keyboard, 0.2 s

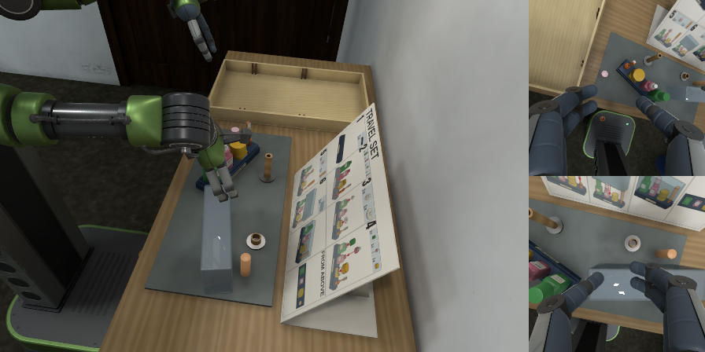R -51 551 504, 29 96 1, 18 -4 -98, 33, tips 0 -26 146, 12 25 146, -12 25 146. L -124 436 860, 39 90 -17, 8 -22 -97, 50, tips 0 34 145, 12 -33 147, -12 -33 147. Base. Camera 713, 3 72 70, 100 -5 0

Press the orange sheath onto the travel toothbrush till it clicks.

R> d19 r2 s48 k2 e2 j7 x1
